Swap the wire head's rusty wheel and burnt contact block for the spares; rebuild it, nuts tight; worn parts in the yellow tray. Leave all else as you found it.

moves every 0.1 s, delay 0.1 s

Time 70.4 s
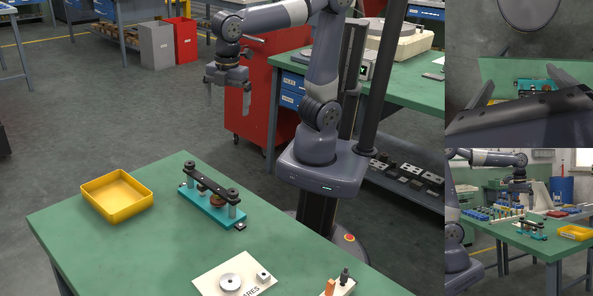C530 R503618498500600501588500453110e578544535

hold
B502499495
B506497482
B512495464
B516493450
B519491441
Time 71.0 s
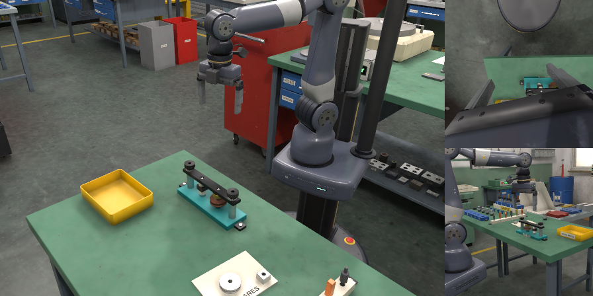C530 R497618502500600501584500446110e575544534

B521490436
B520491437
B517492446
B514494456
B509496473
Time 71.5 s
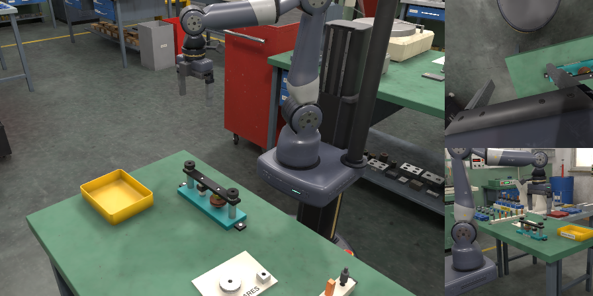C530 R478618518500600500569500428110e560544531

hold
hold
hold
hold
hold
R500497495500500500460
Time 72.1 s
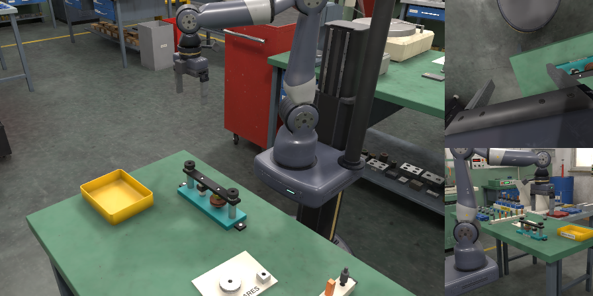C530 R477618520500600501568500427110e559544531

R500494487499500500460
R499495473499500500460
R498497461500500500460
R498499452500500500460
R499501449500500500463
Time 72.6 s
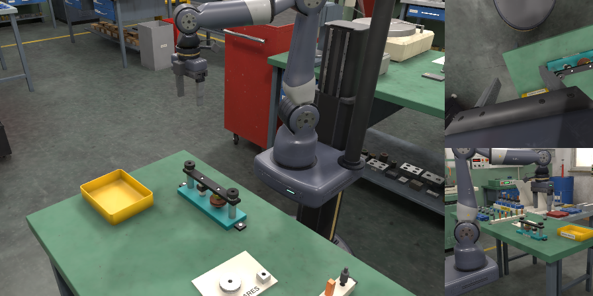C530 R476616506500600500568500427073e556544529

R499504448
R498507449
R498512449
R498517452
R499524464
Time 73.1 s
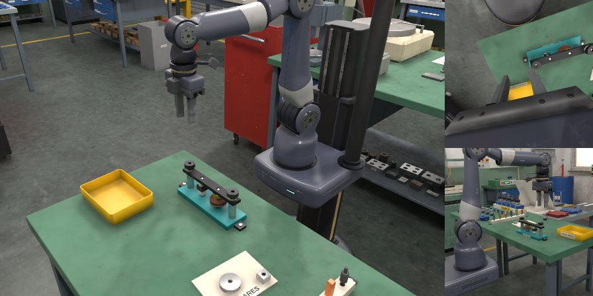C530 R476621477500600501568501427040e545546520

R499528476
R499523489
R500515497
R500506501
hold
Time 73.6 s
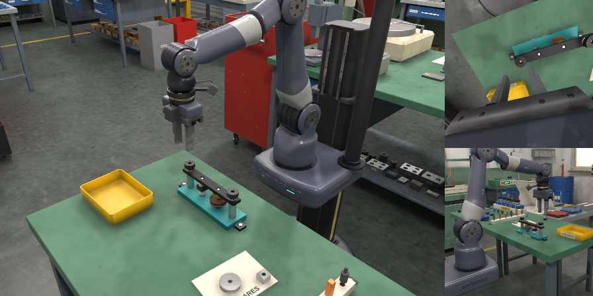C530 R476632468500600500568500427040e541548516

R500500501
hold
R501500501
R501506500
R503513500500501500500
R506520501
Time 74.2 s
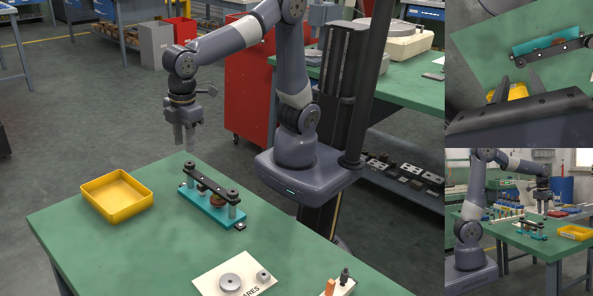C530 R476634468500600500568500427040e541548516

R508523501
R506524500
R503523500
R501516501
R500508501
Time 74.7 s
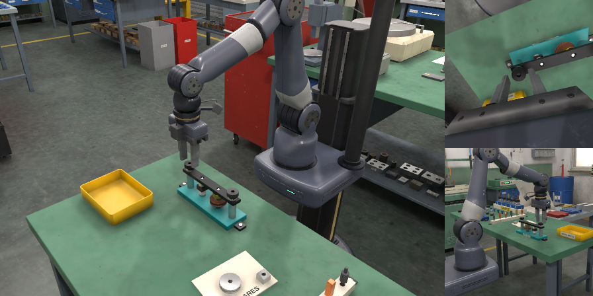C530 R479646468500600500567500426040e539549514

R500503500
R500501500
hold
R500499501500500500460
hold
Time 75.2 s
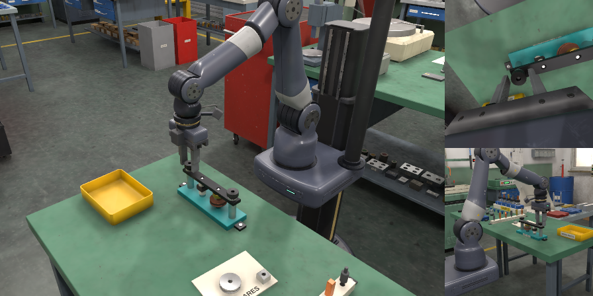C530 R479648468500600500567500426040e538549513

R500500501
hold
hold
hold
R500500501500490500500
R500500501500478500500
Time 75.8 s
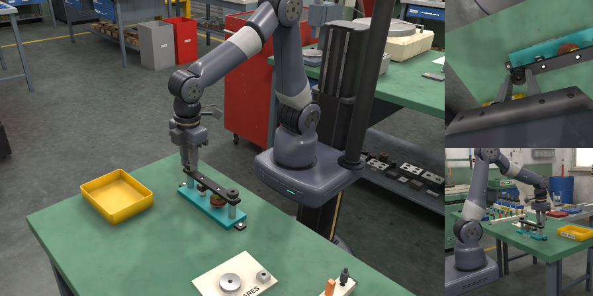C530 R479648468500600500567500426028e538549513

R500500501500466500500
R500500501500456500500
R500500501500451500500
R500500501500449500500
R500500501500450500500
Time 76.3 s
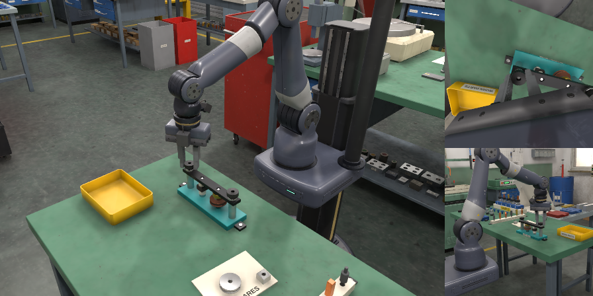C530 R479648468500600500600500494028e538549513

R500500501500450500500
R500500501500450500500
R500500501500449500500
R499500501500450500500
R499500501500451500500
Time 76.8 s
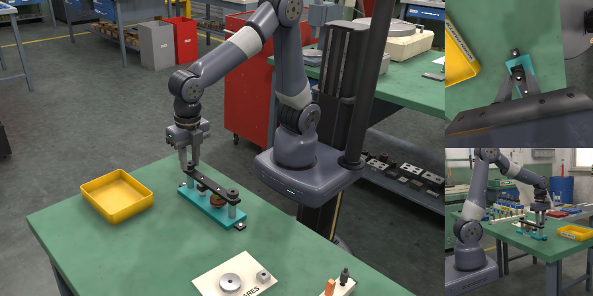C530 R479648468500600500570500572028e538549513

R499500501500450500500
R499500500500450500500
R499500500500450500500
R499500500499453500510
R499500500499472500508
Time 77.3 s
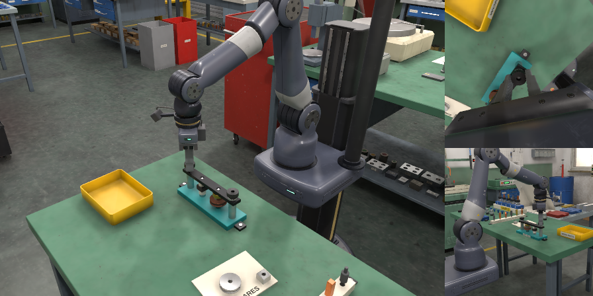C530 R479648468500600501474499597028e538549513

R499500500500490500500
hold
R500500501500504500500
R501500501500524500500
R501499500500544500500
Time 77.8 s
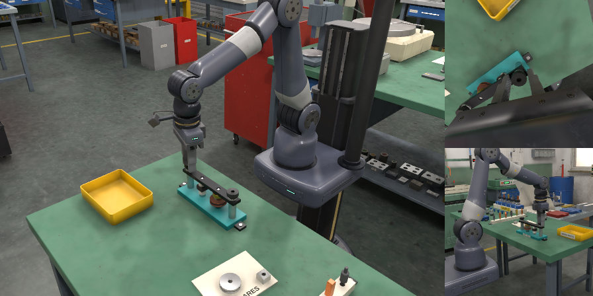C530 R478648468500600500464500593036e538549513

R500499500500554500500
R500500501500555500500
R500500501500555500500
R500499500500555500500
R500499500500555500500
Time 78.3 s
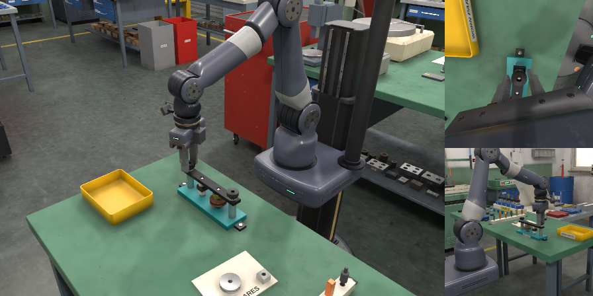C530 R478648468500600500560500580036e538549513

R500500501500555500500
R500500501500556500500
R501500501500554500500
R501499500500555500500
R500499500500555500500
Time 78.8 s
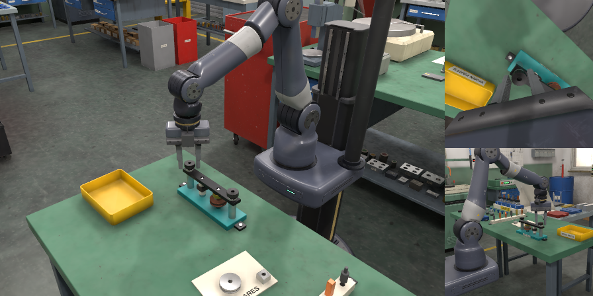C530 R479648468500600500600500498036e538549513

R500500501500555500500
R500500501500556500500
R500499500500555500500
R500499500499556500500
R500500501499555500500
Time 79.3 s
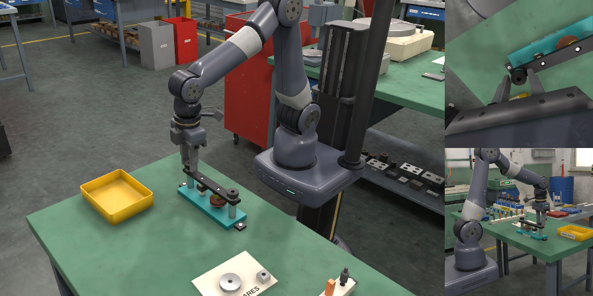C530 R478648468500600501548501412036e538549513

R500500501500556500500
R501500501500554499500
R501500500500555500500
R500499501500555500500
R500499501500554500500
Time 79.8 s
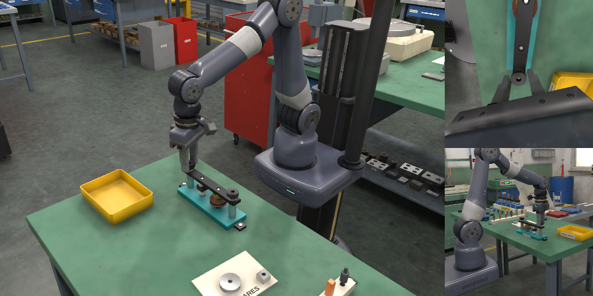C530 R479648468500600500448500415036e538549513

R500500500500555500500
R500500500500556500500
R500500501500555500500
R500499501500555500500
R500499500500556500500
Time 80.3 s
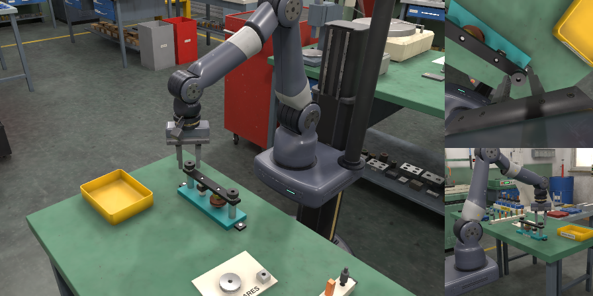C530 R478648468500600501401500511036e538549513

R500499500500552500500
R501500501500532500500
R501500501500511500500
hold
R500500500500500500464
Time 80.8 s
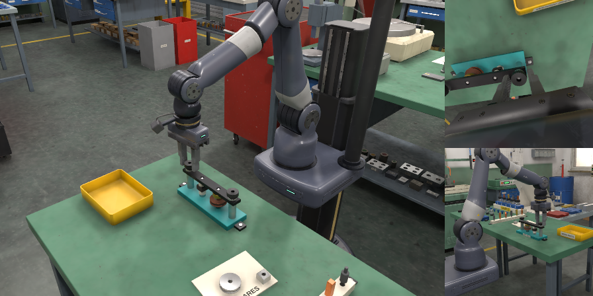C530 R479648468500600500425500566036e538549513

hold
R500499501
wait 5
R501498502
hold
hold
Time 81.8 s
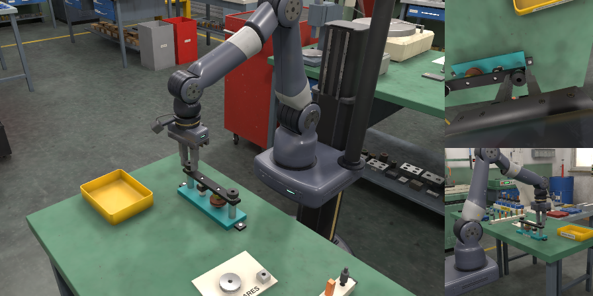C530 R479648468500600500425500566028e538549513

R501498502500476500500
R501498502500453500500
R500498502499446500500
R500498502499445500500
R500498502500444500500
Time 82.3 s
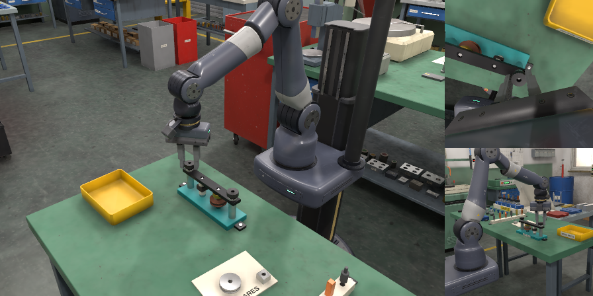C530 R479648468500600500400500508028e538549513

R500498502500443501500
R500498502500444501500
R500498502500444501500
R500498502500445501500
R500498502500445501500
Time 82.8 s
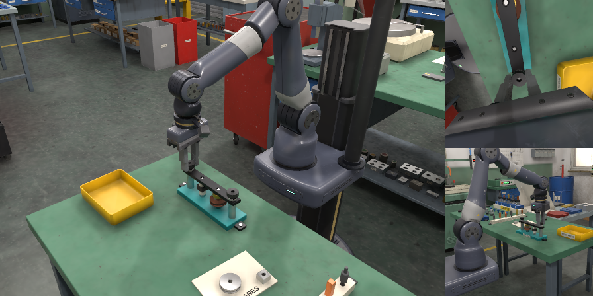C530 R479648468500600500453500412028e538549513

R499498502500444500500
R499498502500444500500
R499498502500443501500
R499498501499444501500
R499498501499445500500
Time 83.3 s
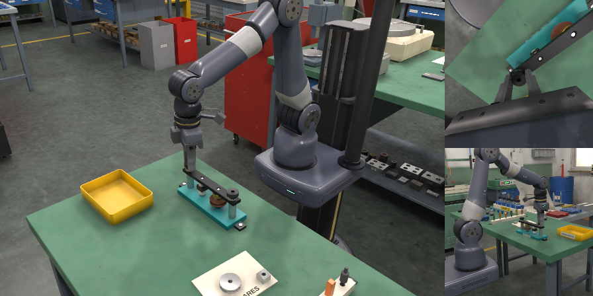C530 R479648468500600500544500410028e538549513

R500498501500444500500
R500498501500444500500
R500498501500444500500
R500498501500445500500
R500498501500445500500
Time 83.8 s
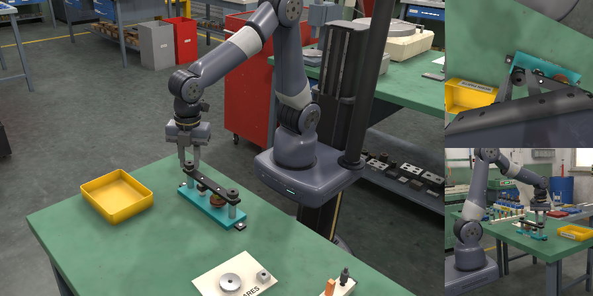C530 R479648469500600501600500493028e538549513

R500498501499444500500
R500498501499444500500
R500498501500445500500
R500498501500444501500
R501498501500445501500
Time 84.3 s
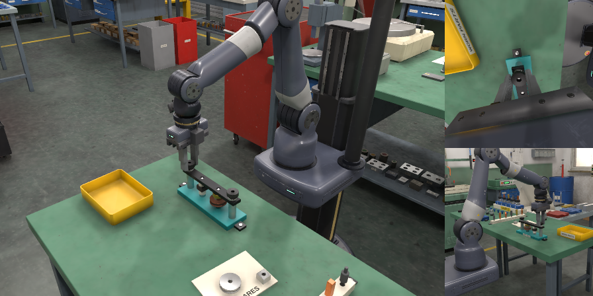C530 R478648468500600500547500588028e538549513

R501498501500444500500
R501498501500444500500
R501498501500448500510
R501498502500469500508
R501498502500489500500
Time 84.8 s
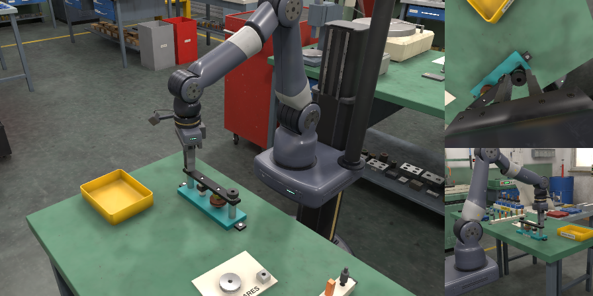C530 R479647469500600501460499592036e539549514

hold
R500500500500504500500
R500500500500523500500
R500500500500544500500
R500499501500553500500
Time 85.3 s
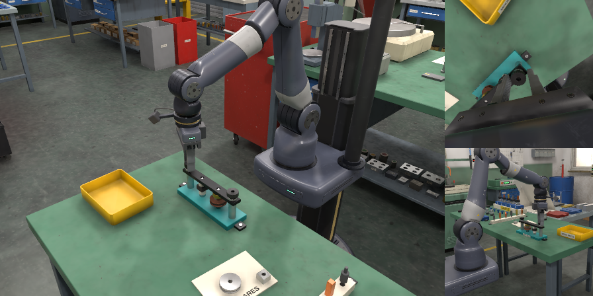C530 R479647469500600501492499600036e539549513

R500499501500555500500
R500500501500555500500
R501500500500554500500
R501500500500554500500
R500499501500555500500
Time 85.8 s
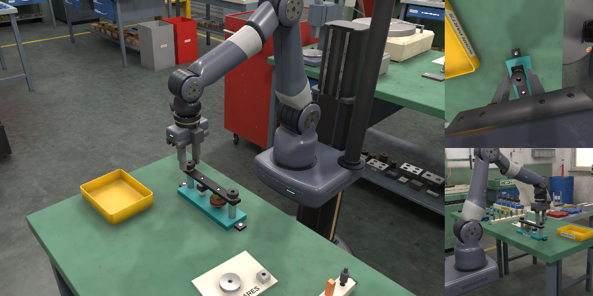C530 R479647468500600500575500566036e539549514

R500499501500555500500
R500499500500555500500
R500500500500555500500
R500500501500555500500
R500500501500556500500
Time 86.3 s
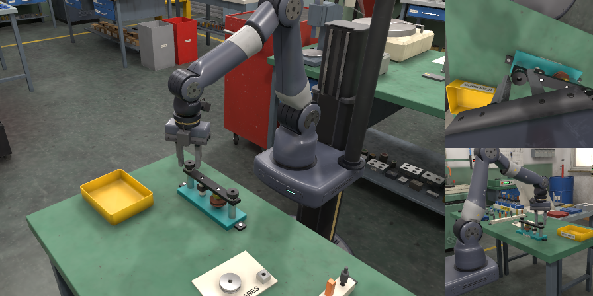C530 R479647468500600501595500468036e539549514

R500499501500555500500
R501499500500556500500
R501500500499555500500
R500500501499555500500
R500499501500555500500
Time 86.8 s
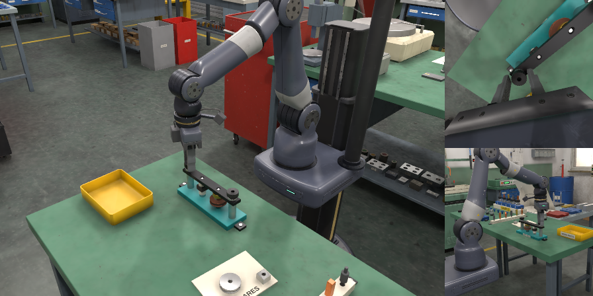C530 R479647469500600500509500400036e539549514

R500499500500555500500
R500500500500556500500
R500500501500555500500
R500499501500554500500
R500499501500555500500
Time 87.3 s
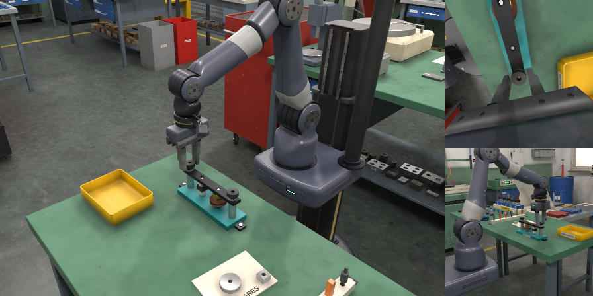C530 R479647469500600500424500435036e539549514

R500500501500554500500
R501500500500554500500
R501500500499555500500
R500499501499555500500
R500499501500552500500
